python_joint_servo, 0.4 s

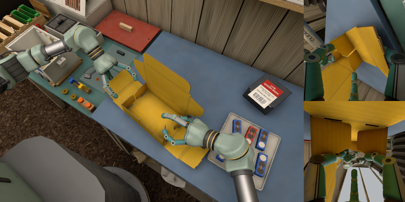R joints 50 49 -63 90 -68 67 18, 484 -119 884, -2 92 -39, -90 15 41, 59, tips 0 -35 145, 25 23 145, -38 21 146. L joints 55 40 -55 83 -104 92 86, 518 135 864, -10 -71 -70, 9 69 -71, 109, tips 0 63 147, 54 -32 147, -54 -32 147. Torso joints 344. Base. Camera 265 -237 1524, 35 31 -88, 58 -81 -5
right.servo_j([0.876, 0.857, -1.096, 1.569, -1.183, 1.163, 0.322])
right.gripper.move(0.059)
right.move_thumb(0.000, -0.035, 0.145)
right.move_index(0.025, 0.023, 0.145)
right.move_middle(-0.038, 0.021, 0.146)
left.servo_j([0.959, 0.696, -0.956, 1.451, -1.808, 1.605, 1.499])
left.gripper.move(0.109)
left.move_thumb(0.000, 0.063, 0.147)
left.move_index(0.054, -0.032, 0.147)
left.move_middle(-0.054, -0.032, 0.147)
torso.move(0.344)
base.move(0.000, 0.000, 0.000)

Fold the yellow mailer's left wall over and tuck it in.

right.servo_j([0.861, 0.841, -1.103, 1.532, -1.179, 1.178, 0.295])
right.gripper.move(0.072)
right.move_thumb(0.000, -0.044, 0.146)
right.move_index(0.038, 0.022, 0.146)
right.move_middle(-0.037, 0.021, 0.146)
left.servo_j([0.998, 0.678, -0.951, 1.517, -1.825, 1.615, 1.601])
left.gripper.move(0.121)
left.move_thumb(0.000, 0.070, 0.146)
left.move_index(0.060, -0.034, 0.147)
left.move_middle(-0.060, -0.034, 0.147)
base.move(0.000, 0.000, -0.001)
